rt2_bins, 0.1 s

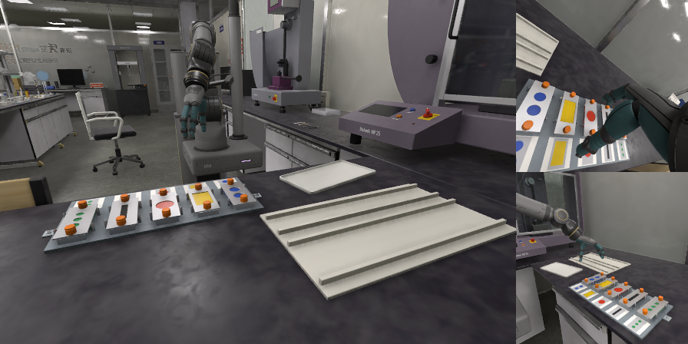R 467 -116 977, 6 -3 -100, 86 -50 7, 81, tips 13 -10 103, 18 88 105, 3 89 105. Base. Camera 1146 -219 1112, -87 34 -35, 37 93 -1

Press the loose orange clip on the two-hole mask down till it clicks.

0 127 123 129 128 128 128 0 128 128 128 128 128 128 128 128 128 128 128 128
